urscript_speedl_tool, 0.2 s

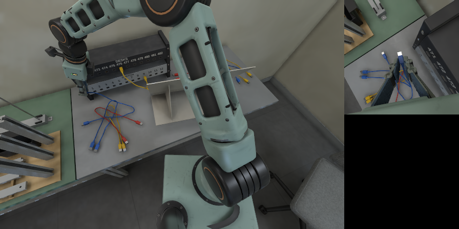R -392 492 397, -36 93 -2, -8 -1 100, 13. Base. Camera 1405, 0 87 49, 100 0 0

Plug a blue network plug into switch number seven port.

speedl(in_tool([-0.096, 0.024, -0.132, -0.23, 0.07, 0.67]), a=5)
rq_move(255)
set_base([0.000, 0.000, 0.00])
